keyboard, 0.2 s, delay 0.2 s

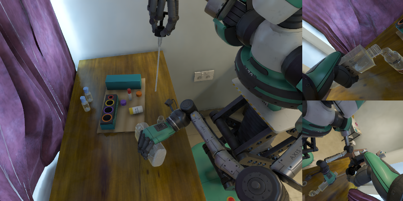R 11 261 513, -11 96 -27, 69 -12 -71, 23, tips 15 26 124, 25 63 125, 5 63 125, -10 43 56, -22 42 51. L -65 660 386, -39 83 -39, 81 51 28, 11, tips 16 -23 123, 29 -54 126, 6 -43 124, -12 -48 122, -27 -63 109. Base. Camera 1508, -4 72 70, 100 6 0

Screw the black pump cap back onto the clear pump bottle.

R> x15 L> r1 k1 x11
